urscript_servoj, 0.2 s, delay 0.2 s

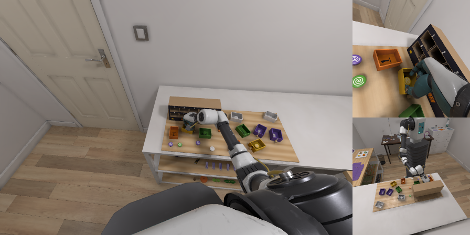R joints 11 24 77 -140 55 151, 500 -250 39, 0 0 -100, 95 31 0, 19, tips 15 23 124, 15 70 125, 6 44 69, -10 41 61, -22 40 55. Torso joints 449. Base. Camera 63 -28 745, 59 -19 -78, -31 -95 0
servoj([0.1938, 0.4103, 1.3443, -2.4500, 0.9648, 2.6413])
rq_move(206)
set_thumb([0.015, 0.023, 0.124])
set_index([0.015, 0.070, 0.125])
set_middle([0.006, 0.044, 0.069])
set_ring([-0.010, 0.041, 0.061])
set_little([-0.022, 0.040, 0.055])
set_torso([0.449])
set_base([0.000, 0.000, 0.0000])

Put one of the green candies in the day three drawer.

servoj([0.1575, 0.4307, 1.4947, -2.4367, 1.0669, 2.6649])
rq_move(197)
set_thumb([0.015, 0.021, 0.124])
set_index([0.015, 0.072, 0.125])
set_middle([0.006, 0.044, 0.071])
set_ring([-0.010, 0.041, 0.063])
set_little([-0.021, 0.040, 0.057])
set_base([0.000, 0.000, 0.0002])
